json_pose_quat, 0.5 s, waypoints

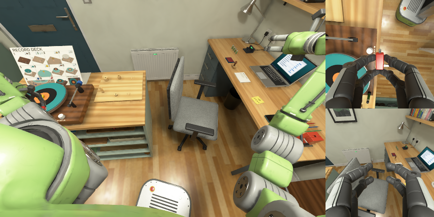R 727 -303 451, 87 20 -45, 22 -98 0, 30, tips 18 -23 147, 18 23 147, -18 23 147, -18 -23 147. L 290 702 221, 2 -5 -100, -93 -38 0, 13, tips 19 14 146, 18 -15 146, -18 -5 146, -18 6 146. Base. Head 15 54. Camera 103 20 711, 57 15 -81, 26 -97 0
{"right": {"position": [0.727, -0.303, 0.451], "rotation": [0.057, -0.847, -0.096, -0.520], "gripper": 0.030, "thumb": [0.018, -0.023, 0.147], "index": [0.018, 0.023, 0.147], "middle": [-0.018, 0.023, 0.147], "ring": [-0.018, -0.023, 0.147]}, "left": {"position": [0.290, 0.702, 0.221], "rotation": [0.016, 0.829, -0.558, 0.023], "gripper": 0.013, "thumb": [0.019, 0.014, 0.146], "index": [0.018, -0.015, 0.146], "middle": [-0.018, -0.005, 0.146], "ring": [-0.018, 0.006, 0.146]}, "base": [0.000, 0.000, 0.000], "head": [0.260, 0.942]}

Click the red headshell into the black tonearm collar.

{"right": {"rotation": [0.058, -0.847, -0.095, -0.520], "index": [0.018, 0.023, 0.146], "middle": [-0.018, 0.023, 0.146]}, "left": {"position": [0.290, 0.701, 0.221], "rotation": [0.016, 0.829, -0.558, 0.022], "gripper": 0.000, "thumb": [0.019, 0.004, 0.142], "index": [0.018, -0.001, 0.141], "middle": [-0.018, 0.008, 0.139], "ring": [-0.018, -0.007, 0.139]}, "base": [-0.011, -0.017, 0.083]}
